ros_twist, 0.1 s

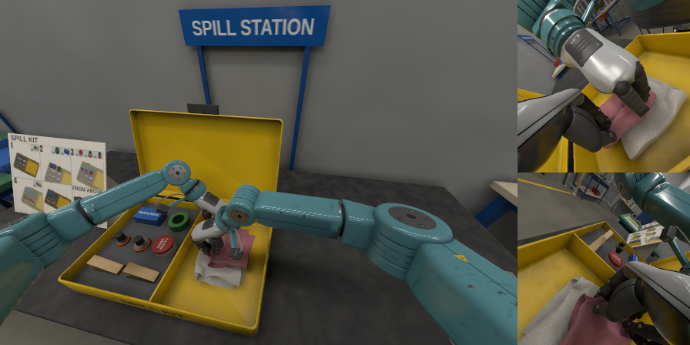R 395 193 56, -1 0 -100, 1 100 0, 0, tips 14 35 124, 22 49 125, 5 51 126. L 474 194 56, 0 0 -100, 1 100 0, 0, tips 16 -32 124, 21 -48 125, 6 -46 124. Base. Camera 164 15 530, 79 14 -60, 17 -99 0

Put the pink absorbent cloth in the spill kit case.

right_twist: {linear: {x: 0.002, y: 0.009, z: -0.014}, angular: {x: 0.00, y: 0.00, z: 0.00}}
right_gripper: {position: 0.000}
right_thumb: {thumb_x: 0.000, thumb_y: 0.000, thumb_z: 0.000}
right_index: {index_x: 0.000, index_y: 0.000, index_z: 0.000}
right_middle: {middle_x: 0.000, middle_y: 0.000, middle_z: 0.000}
left_twist: {linear: {x: 0.000, y: 0.013, z: -0.014}, angular: {x: 0.00, y: 0.00, z: 0.00}}
left_gripper: {position: 0.000}
left_thumb: {thumb_x: 0.000, thumb_y: 0.000, thumb_z: 0.000}
left_index: {index_x: 0.000, index_y: 0.000, index_z: 0.000}
left_middle: {middle_x: 0.000, middle_y: 0.000, middle_z: 0.000}
cmd_vel: {linear: {x: 0.000, y: 0.000}, angular: {z: 0.00}}
